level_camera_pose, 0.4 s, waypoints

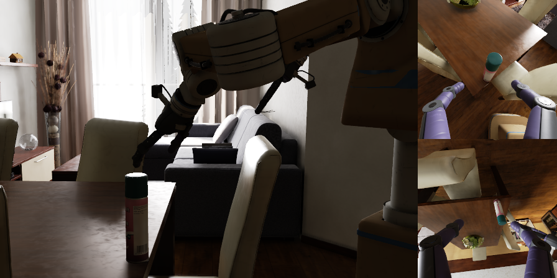R 134 81 1168, -55 83 -5, -8 -12 -99, 87, tips 0 -52 146, 0 52 147. L -115 171 965, -43 74 52, 63 -16 76, 88, tips 0 53 146, 0 -52 146. Camera 1224, 0 14 99, 100 -1 0
R533520542445583495492488401087t500500500i500500500 L471543491457574552563484576088t500500500i500500500

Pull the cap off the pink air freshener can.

R524519542432572485515493401087 L462552513445576535554500584088
